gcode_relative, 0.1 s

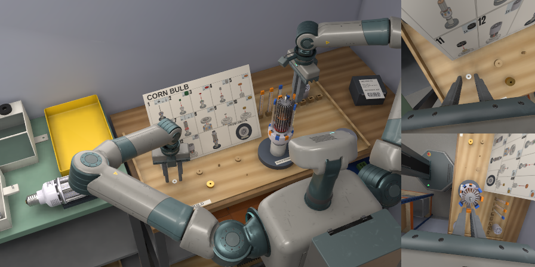R 498 -210 306, 0 0 -100, 100 -1 0, 13. L 533 247 36, 0 0 -100, -27 -96 0, 37. Base. Camera -465 514 1468, 61 -23 -76, -38 -93 -2

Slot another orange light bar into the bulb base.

T1 G91 G1 X0.5 Y0.2 Z-2.5 A0.0 B0.0 C0.0 S7.8
